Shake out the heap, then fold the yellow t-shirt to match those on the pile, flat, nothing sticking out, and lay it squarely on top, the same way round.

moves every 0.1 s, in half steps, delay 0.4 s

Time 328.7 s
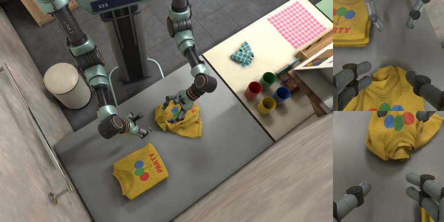C571 R478768327541587529558500419050t500466646i512533647m488533647e426724384 L507766338437572470452495588046t500532645i512469646m488469646e519730432

L509508490525474502500t500496499i500503499m500503499
L510508488525474502500t500498500i500501500m500501500
L512508489525472502500t500497500i500503500m500503500
L511508491525472502500t500493498i500506499m500506499
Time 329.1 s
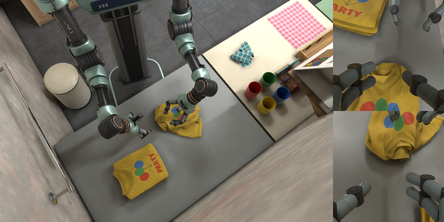C571 R478768327541587529558500419050t500466646i512533647m488533647e426724384 L510768335441576473438478575036t500527645i512475646m488475646e520729428

L511506491523472501500t500501500i500499500m500499500
L509504490523472501500t500502501i500498501m500498501
L509504490523472499500i500497501m500497501
L509504490523472499500
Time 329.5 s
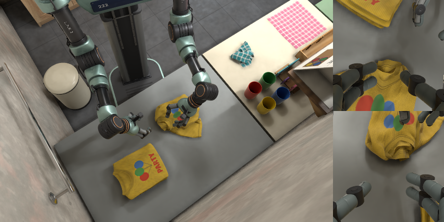C571 R478768327541587529558500419050t500466646i512533647m488533647e426724384 L512770333445580476425465556031t500525645i512476646m488477646e521728424

L511506491523472499500
L511504491523470499500
L511504493521472498500
L511502493521472498500
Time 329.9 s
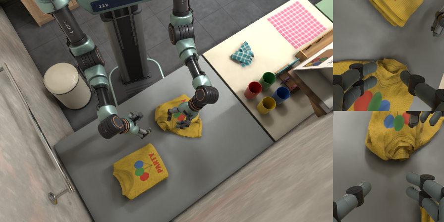C571 R478768327541587529558500419050t500466646i512533647m488533647e426724384 L514772331449584480416457534032t500525645i512476647m488476647e521726420

L509502492521470498500
L509500492521470498500
L509500492520470498500
L511500493520470496500
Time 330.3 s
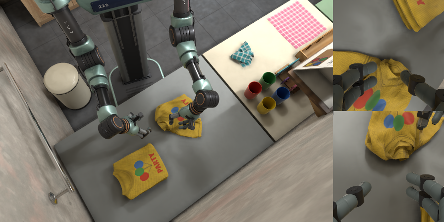C571 R478768327541587529558500419050t500466646i512533647m488533647e426724384 L517773329453587484412454509032t500525646i512476647m488476647e522724415

L511500493520470496500
L512500495520470496500
L513500494518468495500
L510500495518468495500
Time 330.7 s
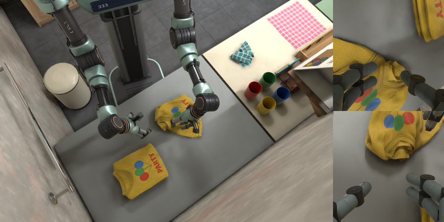C571 R478768327541587529558500419050t500466646i512533647m488533647e426724384 L519774327458590487412456483032t500525646i512476647m488476647e522722412

L511498493518470495500
L510496495519470493500
L510496495517468493500
L510496495517468493500
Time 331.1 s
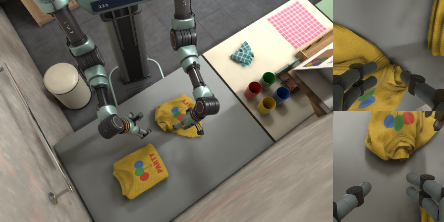C571 R478768327541587529558500419050t500466646i512533647m488533647e426724384 L522775325463592492418463457032t500525646i512476647m488476647e523720408

L512496495517468493500
L512494495517468493500
L509496497515468492500
L510494495513468492500
